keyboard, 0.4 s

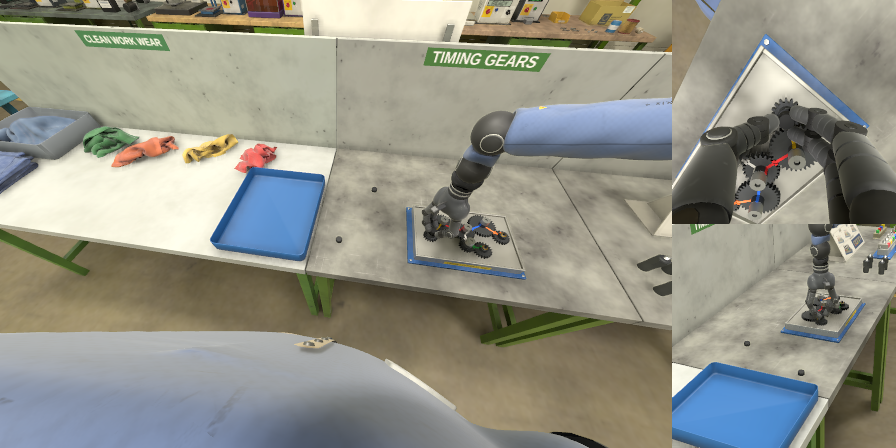R 341 639 436, -1 100 -3, -43 2 90, 11, tips 0 -18 177, 15 17 178, -15 16 177. Base. Camera 716, 0 81 58, 100 1 0

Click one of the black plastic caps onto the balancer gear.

> r1 x1 thumb 0 -8 3 index 0 6 2 middle 0 5 2
